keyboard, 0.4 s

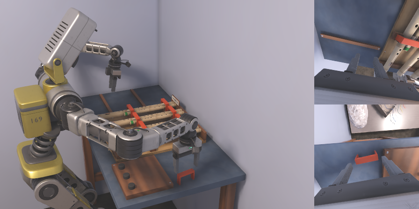R 118 911 1226, 0 100 0, -86 0 -51, 87. L -251 841 1854, -16 98 -6, 37 0 -93, 40. Base. Camera 988, 0 45 89, 100 0 0

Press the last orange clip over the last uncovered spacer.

R> f24
